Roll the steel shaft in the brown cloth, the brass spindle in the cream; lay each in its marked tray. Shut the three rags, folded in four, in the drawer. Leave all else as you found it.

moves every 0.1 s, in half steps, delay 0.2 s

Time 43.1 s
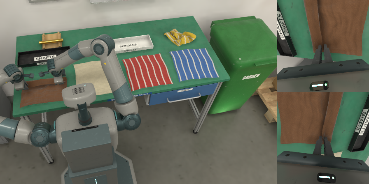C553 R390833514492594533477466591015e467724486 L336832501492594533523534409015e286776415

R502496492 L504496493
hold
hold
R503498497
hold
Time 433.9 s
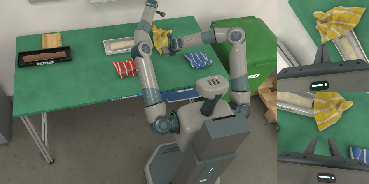C553 R564825580487584553595495531046e649734527 L534793631505585553479553417002e517758514

hold
hold
R499500504500500500504
R493502510498502501509
R485508523496504501500
R478510533493504502506
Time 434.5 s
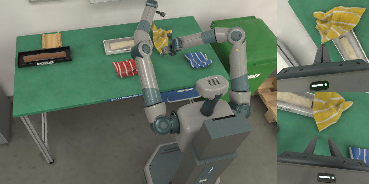C553 R564825581487584553595495531056e650734527 L535793631505585553479552417002e517758514

R474514538491504502500
R471514542491504502500
R474516540494504500500
R477518537494504500500
R482518532
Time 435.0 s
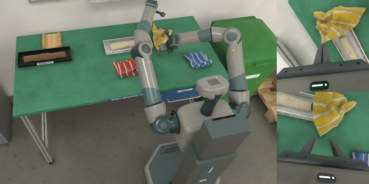C553 R560827587488587549596497529061e646739532 L535793631505585553479552417002e517758514

R486520527498502501503
R489520524
R489520522498500499500
R492516519
R494514513498500499487
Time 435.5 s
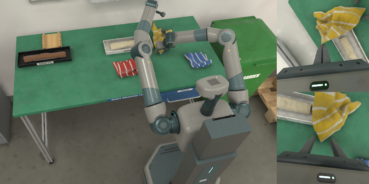C553 R556831594489588547596498527064e642745536 L534793631505585553479552417002e517758514

R496506507
R498504501500500500477
R496500499
R497500497500500500490
R497498497
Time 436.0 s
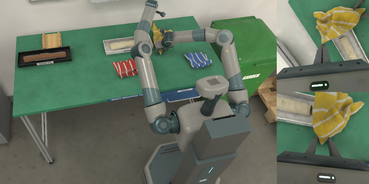C553 R555834596489588545596498527040e639749538 L535793631505585553479552417002e517758514

R497498497502500501490
R497498497
R497498497502500501492
R497498497
R497498497499500502494
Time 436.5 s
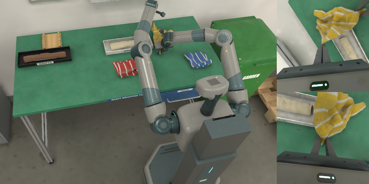C553 R554834596489588546596498527012e639749538 L534793631505585553479552417002e517758514

R497498497499500502494
R497498497500500500495
R497498497500500500500
R495498496
hold
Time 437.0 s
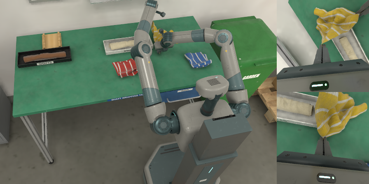C553 R553834596489588546596498527002e638749538 L535793631505585553479552417002e517758514

hold
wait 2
R507492498501498498500 L502492494
R511484497501494498500e507494498 L502486492
R522468496502490494500 L502474486501498498500
R533456495502484492500 L503464482501496498500
